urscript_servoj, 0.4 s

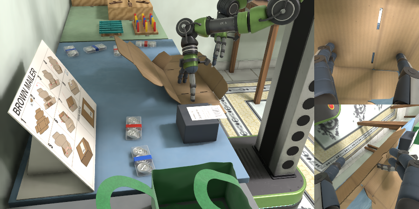R joints -23 -34 109 -1 -67 -52, 267 -73 865, 27 65 -71, 11 71 69, 95, tips 0 -57 145, 12 56 146, -12 56 146. L joints -28 7 69 -34 -97 -55, 440 104 816, 2 0 -100, -8 100 0, 126, tips 0 75 145, 12 -75 146, -12 -75 146. Torso joints 784. Base. Camera 722 1138 1416, -13 -83 -54, -99 14 2
servoj([-0.3963, -0.5968, 1.9065, -0.0237, -1.1646, -0.9009]) # right
rq_move(62) # right
set_thumb([0.000, -0.057, 0.145]) # right
set_index([0.012, 0.056, 0.146]) # right
set_middle([-0.012, 0.056, 0.146]) # right
servoj([-0.4807, 0.1185, 1.2016, -0.5910, -1.6948, -0.9666]) # left
rq_move(0) # left
set_thumb([0.000, 0.075, 0.145]) # left
set_index([0.012, -0.075, 0.146]) # left
set_middle([-0.012, -0.075, 0.146]) # left
set_torso([0.784])
set_base([0.000, 0.000, 0.0000])

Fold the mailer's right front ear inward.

servoj([0.1673, -0.4001, 1.7666, 0.1527, -1.3822, -1.7180]) # right
set_index([0.012, 0.056, 0.147]) # right
set_middle([-0.012, 0.056, 0.147]) # right
servoj([-0.4890, 0.1281, 1.1638, -0.6024, -1.6809, -0.9575]) # left
rq_move(16) # left
set_thumb([0.000, 0.071, 0.147]) # left
set_index([0.012, -0.067, 0.149]) # left
set_middle([-0.012, -0.071, 0.148]) # left
set_base([0.000, 0.000, -0.0002])
